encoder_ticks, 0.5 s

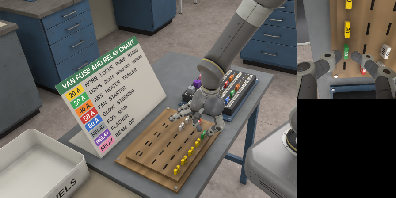R joints -15 8 0 143 -6 27 -13, 394 89 41, 10 3 -100, 94 33 10, 17, tips 0 -21 176, 30 125 157, 0 19 178, -30 124 157. Torso joints 725. Camera -207 689 799, 69 -43 -58, -58 -81 -9
1882,2140,2048,3677,1981,2351,1905,17,0,-21,176,30,125,157,0,19,178,-30,124,157,725

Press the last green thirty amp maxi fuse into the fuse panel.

1887,2163,2050,3682,1999,2316,1901,17,0,-22,176,30,125,157,0,19,178,-30,124,157,725
